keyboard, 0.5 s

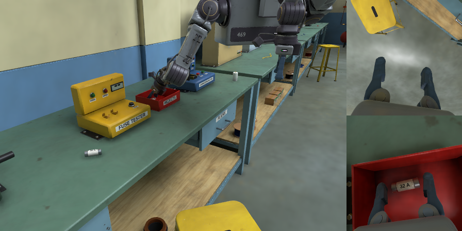R -130 449 1246, -51 81 28, 49 0 87, 72. L 344 199 767, -3 100 1, 34 0 94, 72. Base. Camera 1342, -1 41 91, 100 2 0

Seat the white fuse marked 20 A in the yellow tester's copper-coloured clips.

R> d1 r81 s55 q5 j1
